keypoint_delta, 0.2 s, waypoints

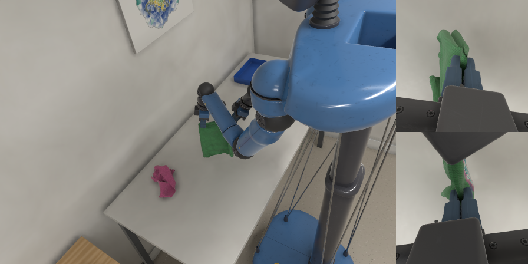R 8 1003 1123, -53 84 11, 5 -9 99, 6. L -138 1001 1129, -20 97 11, 5 -10 99, 8. Base. Camera 2086, -11 68 73, 99 16 0

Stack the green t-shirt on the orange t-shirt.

R492494516503501499497500489 L495495493496499496501499511 B500500500
